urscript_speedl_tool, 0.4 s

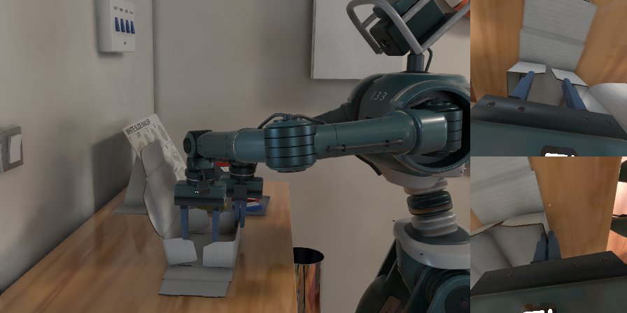R 17 429 1295, -3 100 -1, 100 3 -8, 3. L -75 398 1111, -1 100 1, -100 -1 8, 56. Base. Camera 480, 0 19 98, 100 -1 0

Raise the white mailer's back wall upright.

speedl(in_tool([-0.001, 0.001, 0.000, 0.00, 0.00, 0.00]), a=5) # right
rq_move(255) # right
speedl(in_tool([0.000, -0.003, 0.000, -0.01, 0.00, 0.00]), a=5) # left
rq_move(141) # left
set_base([0.000, 0.000, 0.000])
